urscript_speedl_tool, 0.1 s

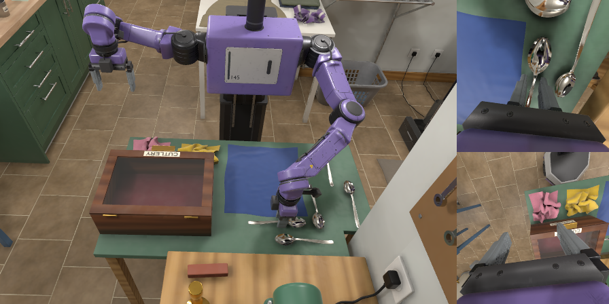R -334 620 848, 0 100 0, 100 0 1, 94. L 208 909 545, 0 100 -1, 0 -1 -100, 26. Base. Camera 931, 3 73 68, 100 -4 0

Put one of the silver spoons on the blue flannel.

speedl(in_tool([0.000, 0.000, 0.000, 0.00, 0.00, 0.00]), a=5) # right
rq_move(0) # right
speedl(in_tool([0.000, 0.000, 0.000, 0.00, 0.00, 0.00]), a=5) # left
rq_move(255) # left
set_base([0.000, 0.000, 0.00])
